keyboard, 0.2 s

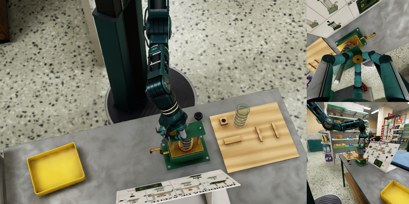R 18 1442 666, 0 100 1, -67 0 74, 25, tips 0 -21 151, 19 11 152, -18 10 152. Base. Camera 1668, -3 88 48, 100 4 0

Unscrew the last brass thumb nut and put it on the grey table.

> a1 e21 x1 thumb 0 0 2 index 2 1 1 middle -2 2 2
